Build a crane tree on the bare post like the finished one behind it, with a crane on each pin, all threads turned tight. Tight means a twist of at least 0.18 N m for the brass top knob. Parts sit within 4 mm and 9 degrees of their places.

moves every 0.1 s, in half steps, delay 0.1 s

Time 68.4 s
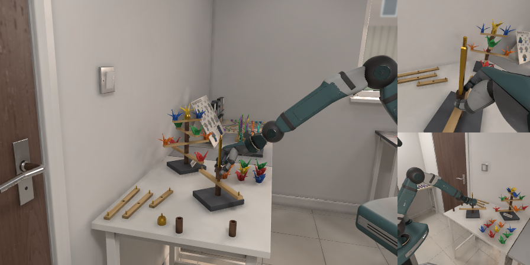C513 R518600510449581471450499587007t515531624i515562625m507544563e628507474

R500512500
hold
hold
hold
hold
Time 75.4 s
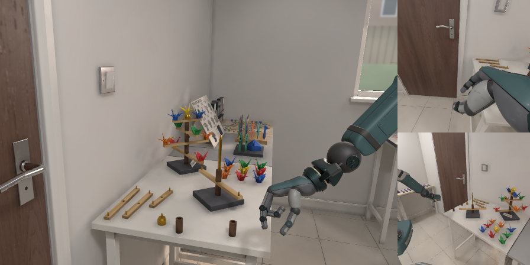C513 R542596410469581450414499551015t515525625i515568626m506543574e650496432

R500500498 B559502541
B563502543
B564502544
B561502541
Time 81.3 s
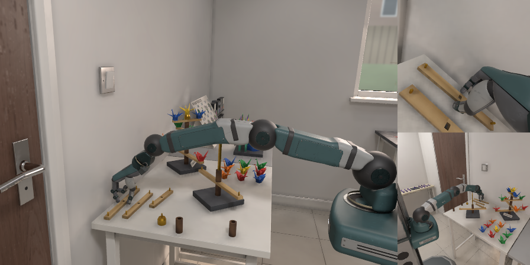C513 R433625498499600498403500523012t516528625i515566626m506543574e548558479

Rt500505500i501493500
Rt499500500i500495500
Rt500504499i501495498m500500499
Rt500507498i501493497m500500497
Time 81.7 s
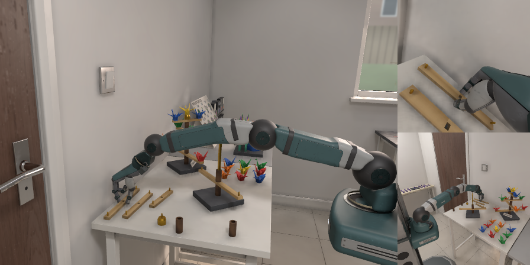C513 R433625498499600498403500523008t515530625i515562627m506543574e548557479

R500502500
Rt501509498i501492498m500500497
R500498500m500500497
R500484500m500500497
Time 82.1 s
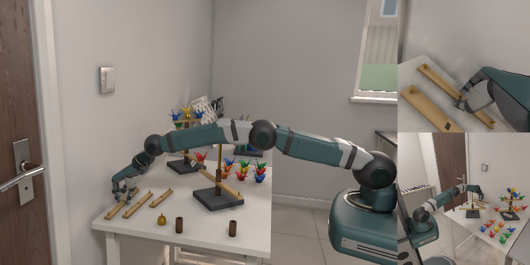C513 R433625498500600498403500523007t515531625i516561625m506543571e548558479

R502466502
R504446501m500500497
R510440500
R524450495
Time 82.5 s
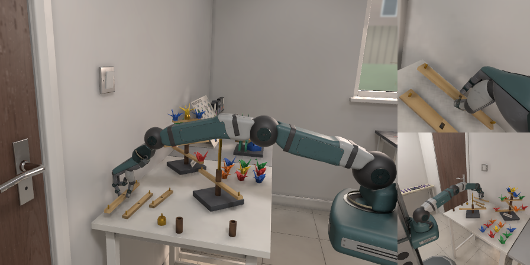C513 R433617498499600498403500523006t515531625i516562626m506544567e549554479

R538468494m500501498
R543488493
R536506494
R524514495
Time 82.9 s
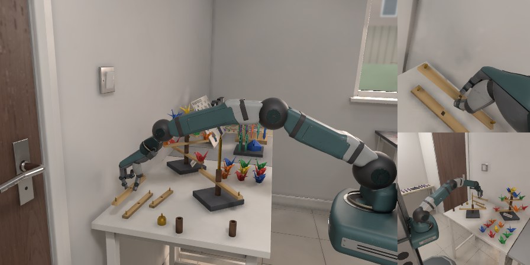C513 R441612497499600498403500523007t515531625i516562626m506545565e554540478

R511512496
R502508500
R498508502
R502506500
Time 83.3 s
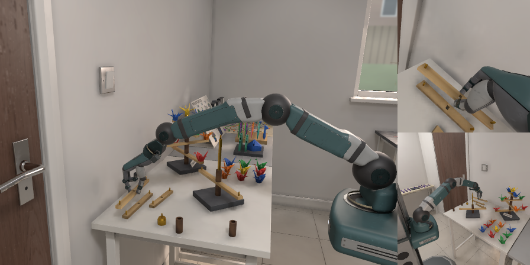C513 R443614496499600498403500523007t515531625i516562626m506545565e556537477

R507500497
R513494499
R515494499
hold
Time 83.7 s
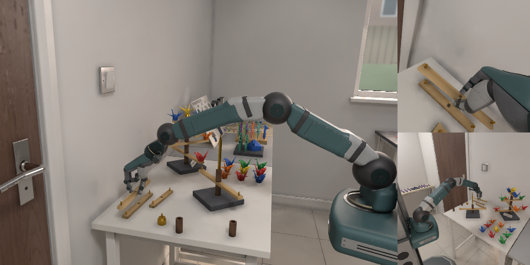C513 R445614496500600498403500523007t515531625i516562626m506545565e556536477

R502498498
hold
hold
R502498500
R502494500
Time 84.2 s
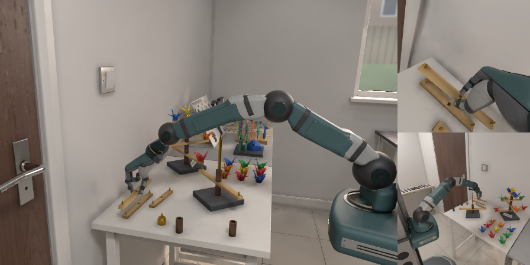C513 R445614496500600498403500523007t515531625i516562626m506545565e557535477

R500486500e500486500
R500476500e500474500
R500466500e500464500
R500458500e500460500
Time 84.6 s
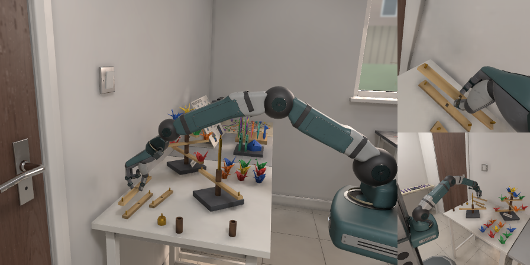C513 R445610496500600498403500523007t515531625i516562626m506545565e557532477

R500448500e502454500
R500446500e502452500
R500450500e502454500
R500456500e500456500
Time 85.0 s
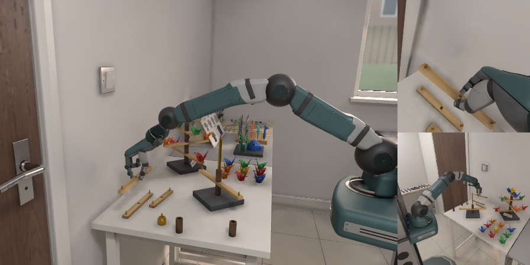C513 R445600496500600498403500523007t515531625i516562626m506545565e557522477

R500458500e500456500
R500452500e500454500
R500452502e502454500
R500456502e500456500
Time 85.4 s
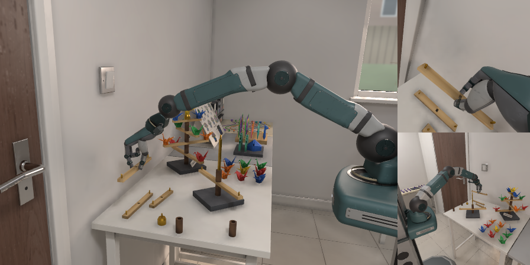C513 R445590496500600498403500523007t515531625i516562626m506545565e557513477

R500458500e500456500
R500456500e500454500
R502454500e502454500
R502454500e502456500
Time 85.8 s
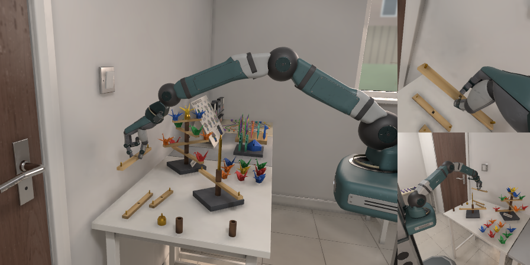C513 R445581496500600498403500523007t515531625i516562626m506545565e557503477

R500458500e500458500
R500456500e500456500
R500456500e500456500
R500458500e500458500
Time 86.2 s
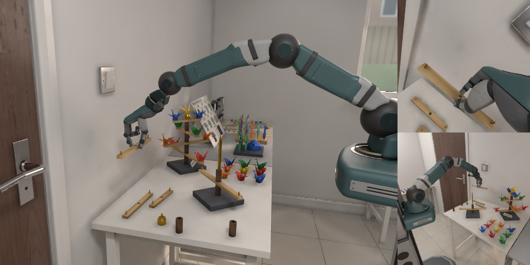C513 R445571496500600498403500523007t515531625i516562626m506545565e557494477

R500458500e500458500
R500456500e500456500
R500456500e500456500
R500458500e500456500
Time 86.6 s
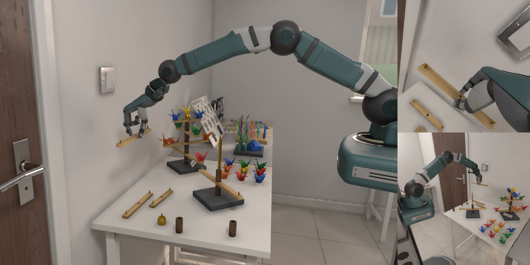C513 R445562496500600498403500523007t515531625i516562626m506545565e557485477

R500464500e500458500
R500472500e498464502
R502482500e500476498
hold
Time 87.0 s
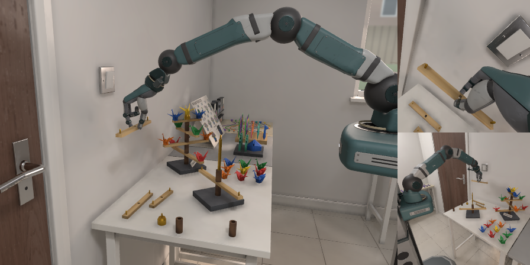C513 R445556496500600498403500523007t515531625i516562626m506545565e557477477

Rt502509498i501493498
hold
hold
R508492502
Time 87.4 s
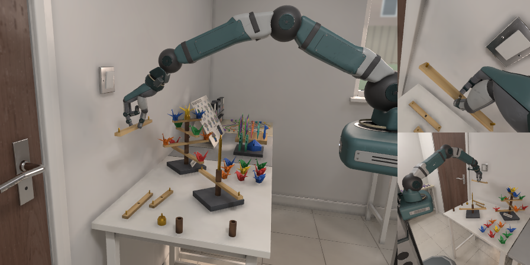C513 R445555496500600498403500523007t516532625i516562626m506545565e557475477

R522486501500502500500
R557486503
R591490504500504500500
R618494506500506500500
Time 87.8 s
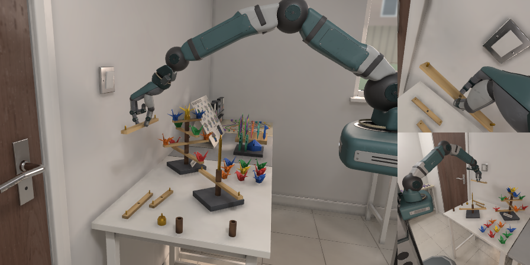C513 R453553496499600498403500524007t517532625i516562626m506545565e561470477

R630498507500506500500
R634500508500506498500
R634500508500506498500
R634502508500508498500
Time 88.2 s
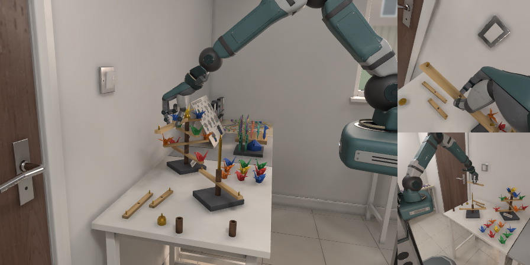C513 R480553497498600498404499528007t517532625i516562626m506545565e578452476

R632504507500508498500
R621510507500508498500
R603518507498508498500
R568526507498506498500
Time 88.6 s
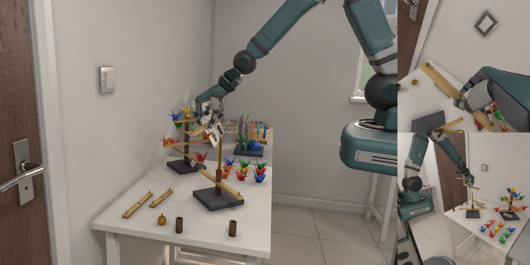C513 R504554498498600499406499533007t517532625i516562626m506545565e595442473

R536528506
R514518503
R503506503500500498500
hold
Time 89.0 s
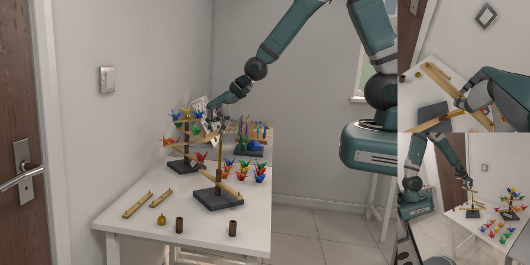C513 R513559499499600498407499536007t517532625i516562626m506545565e598441474

hold
R500512500t500508498i501492498
R500522500498502500500
R497518503493512503500
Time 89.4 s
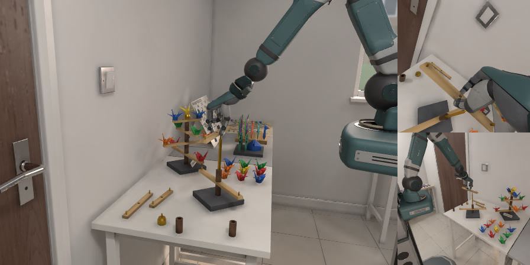C513 R514561499499600498407500536007t516532625i516562626m506545565e597441474

R494508507488520508500
R494504509483528511500
R493504511479534512500
R491504510478536514500
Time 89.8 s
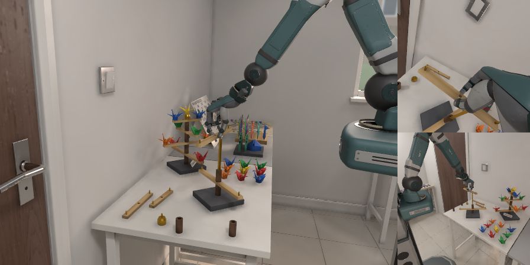C513 R512563500493599489414499550007t516532625i516562626m506545565e594442475

R493504511478536517500
R495504513479536520500
R495504513479536522500
R497506514479534522500
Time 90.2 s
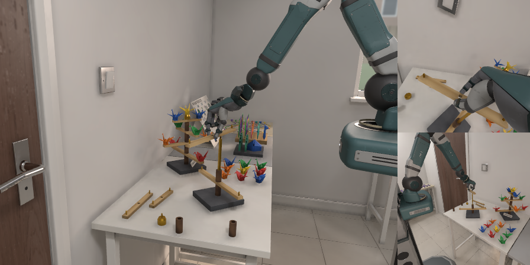C513 R510563502476594477430499571007t516532625i516562626m506545565e593443477

R499506512481530522500
R500504510485524521500
R501504506490518516500
R501502504493510511500
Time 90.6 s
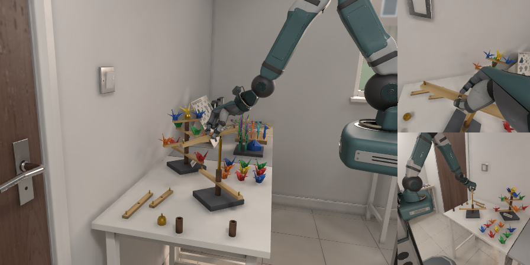C513 R509564504457586472446500584007t516532625i516562626m506545565e591445478

R500498502497506505500
R500488502
R502480502
R505480503
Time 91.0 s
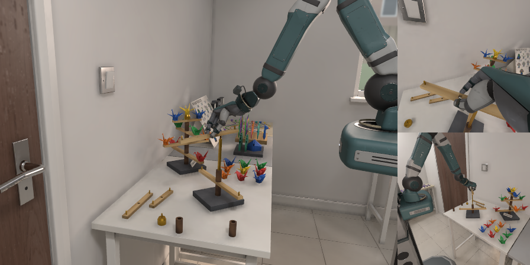C513 R509563504453583472449500586007t516532625i516562626m506545565e591445479

R511484505500502500500
R526490514500506500500
R540496523500508500500
R542500524500510500500
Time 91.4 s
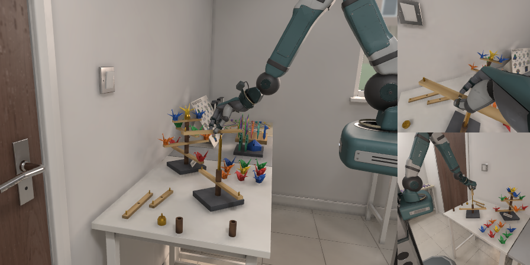C513 R512560506452583473451500587007t516532625i516562626m506545565e595443478

R536500521500508500500
R520500513
R507500506500502500500
hold
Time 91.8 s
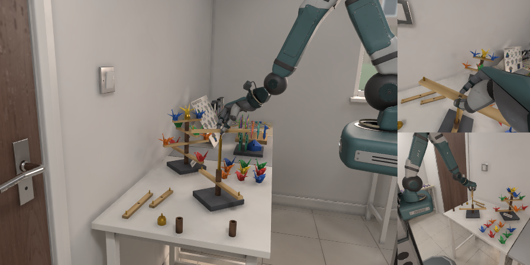C513 R518560510451583476455500589007t516532625i516562626m506545565e598441478

Rt499508498
hold
R500506500501498496500
R500512500503496495500
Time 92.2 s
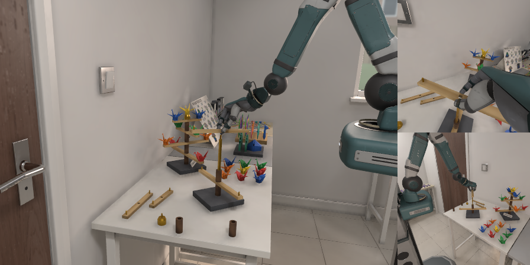C513 R518560510451583475455500590007t515532625i516562626m506545565e598441478

R500516500
R500518498
R500520498
R500522500
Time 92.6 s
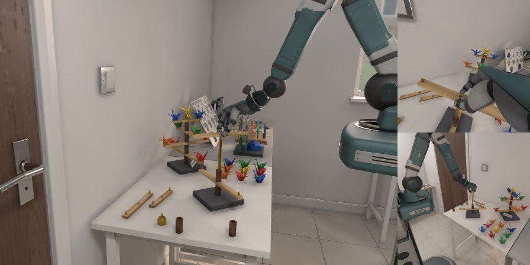C513 R519564510453585475454500589007t515532625i516562626m506545565e596443480

R500522500500500500500
R500522500
R500528500
R500536500
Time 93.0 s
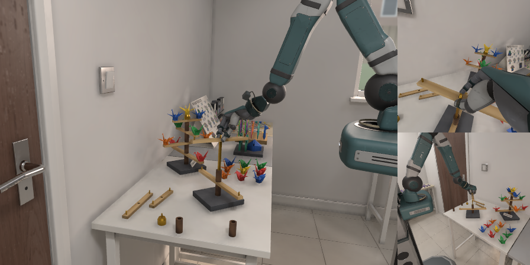C513 R518569510453585475454500589007t515532625i516562626m506545565e592445482

R500552502t502508498
R500564500
R500574500
R500574500
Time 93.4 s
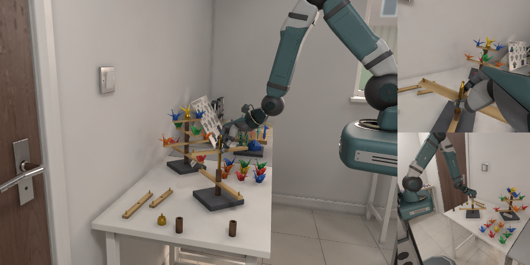C513 R518580510453585475454500589007t516532625i516562626m506545565e583452486

R500564500
R502552500
R502538500500502502500
R502526500499502504500
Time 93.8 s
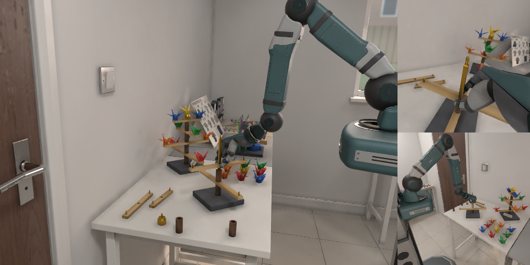C513 R518593510453585475454500589007t516532625i515562626m506545565e572462492

R502512500
hold
R500500500
hold
Rt500506498i501494498
Rt500502500i500498500
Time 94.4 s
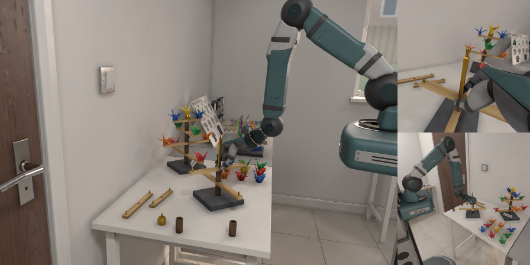C513 R519595510451584476455500589007t516532625i516562626m506545565e570466493

Rt500499500i500501500
Rt500497500i500503500
Rt500495500i500505500
Rt500491499i500509499m500499503
Rt500494499i500506499m500499505
Ri500503500m500499506
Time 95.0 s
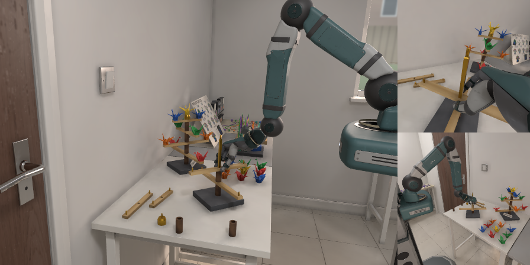C513 R518595510451584476455500589015t516526625i516568626m506544566e570466493

Rt499500500m500500506
R502498502i500499500
R503496503500502500500
R509484504m500500501
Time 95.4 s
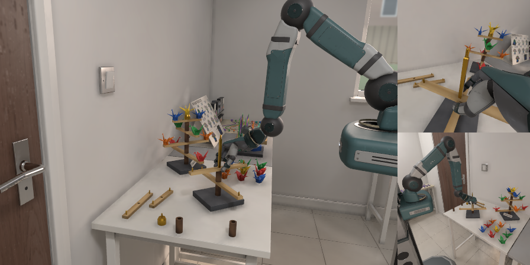C513 R519595510451584476455500589019t515523624i516571626m506543573e570466493

R515470507500504500500
R518446510500504500500
R518424510500504500500
R505398503
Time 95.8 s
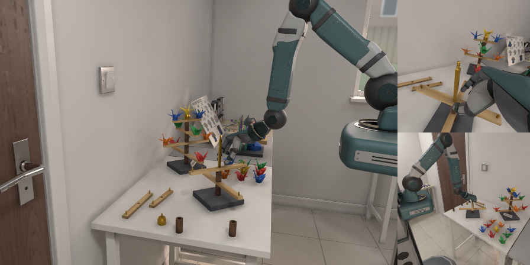C513 R522587511451584477457500590019t515523624i516571625m506543574e575460492

R489386495500498502500
R468396476500494502500
R450424458498488502500
R437480436498482502500
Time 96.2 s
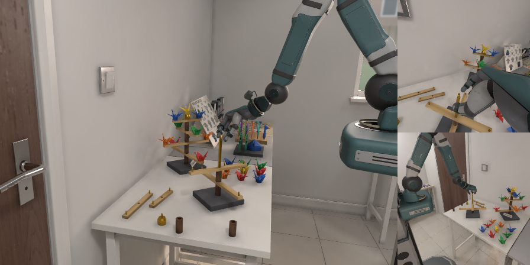C513 R518565509450583475455499589019t515523624i516571625m506543574e592445482

R432534421497480503500
R438570414497480503500
R444584413497480503500
R454592414497480503500
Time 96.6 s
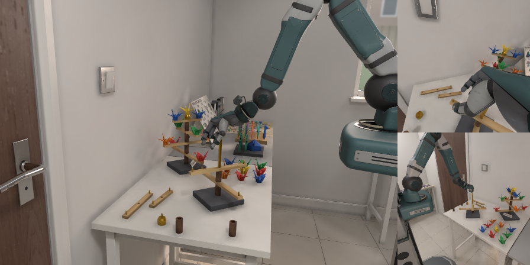C513 R505572493453582467443500582019t515523624i516571625m506543574e584448478

R458596415500480502500
R460596415500482502500
R463596418498482502500
R466594423498484502500
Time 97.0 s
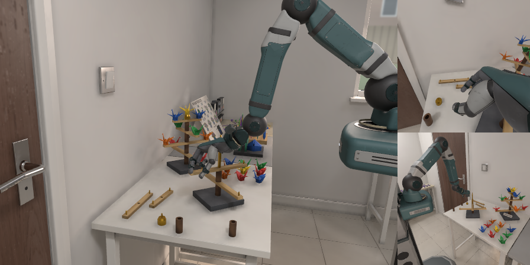C513 R496592476457581460432500573019t515523624i516571625m506543574e565464474

R470588432500486502500
R479572448500490502500
R486552464500492502500
R492528482
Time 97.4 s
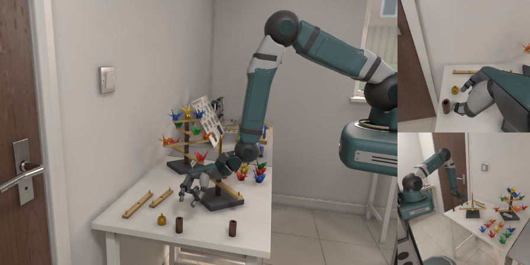C513 R491608463460581456426500567019t515523624i516571625m506543574e553480468

hold
R500502500
hold
hold
R497506495
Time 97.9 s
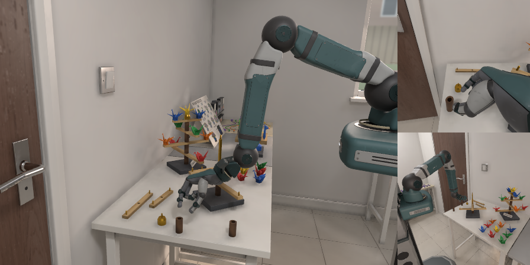C513 R490611461461581456425500566019t515523624i516571625m506543574e551484467

R494516490500498500500
R489524487
R487528485500496500500
R487528485
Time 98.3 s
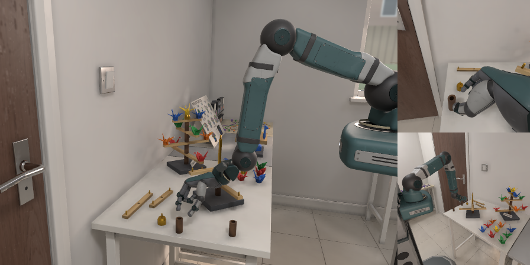C513 R489614460461581455424500565019t515523624i516571625m506543574e550487466

R487526485500496500500
R489522487
R492520490500498500500
R495512495
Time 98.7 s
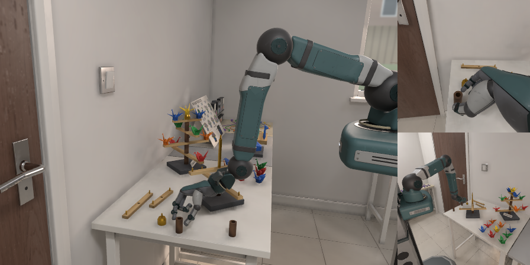C513 R486619456462581454423500563019t515523624i516571625m506543574e548493464

hold
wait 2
Rt500505500i499495500
hold
Ri500495500
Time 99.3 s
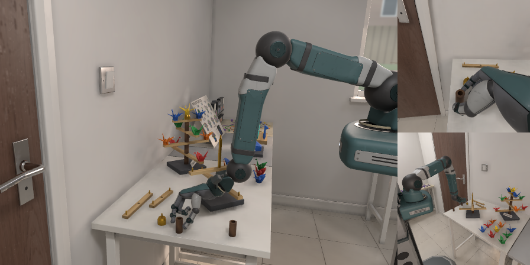C513 R486621456463581454422500563017t515524624i515570625m506543574e547494464

Rt500504500i500495500
Rt500504500i500495500
Rt500504500i500495500
Rt500499500i500498500
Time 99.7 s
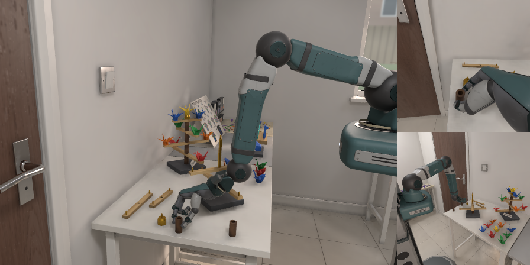C513 R486621456463581454422500563009t515530624i515563626m506543574e547494464

Rt500503499i501495498
Rt501508498i502492497m500500497
Rt501510497i501492497
R500488500m500500497
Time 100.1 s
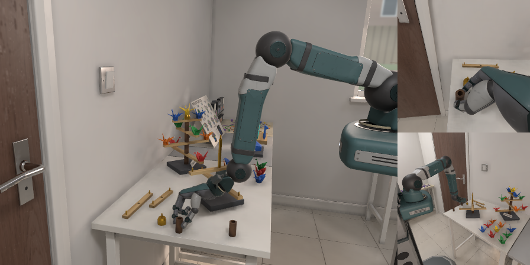C513 R486621456463581454422500563008t515530624i516561625m506543573e547494464

R500466500m500500497
R506440508500502500500i501492498m500500497
R515420522500504498500m500500497
R526408539500508500500
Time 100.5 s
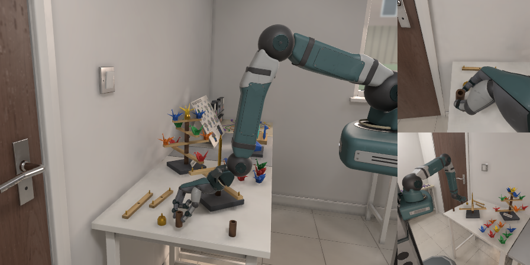C513 R486614456462580454423500563007t515531624i515562625m507544569e550488464

R535404555500512500500m500500497
R542406567500516500500
R546410576500518500500
R550412579500518500500m500501497
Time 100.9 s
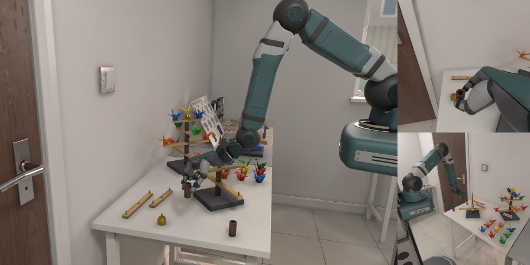C513 R493594467459580457428500569007t515531624i515562625m507544566e560469469

R551412581500520500500
R551414581500520500500
R551414583500520498500
R551416583500522498500
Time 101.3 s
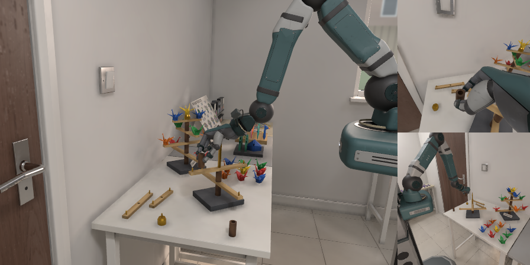C513 R503576484453580463438500579007t515531624i515562625m507545563e577453475

R550418585500522500500
R549426583500522500500
R546440578500522500500
R537464562500518500500
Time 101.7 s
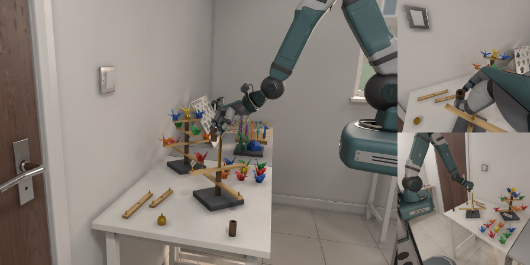C513 R513559501448580471451500587007t515531624i515562625m507545563e596442476

R524492540500510500500
R510506521
R504506511500502498500
R501502504
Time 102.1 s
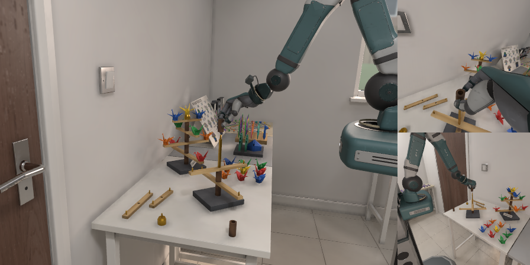C513 R518555509445580475459500591007t515531624i515562625m507545563e602440477

hold
hold
R500506500502500500500
R500514500504498501500
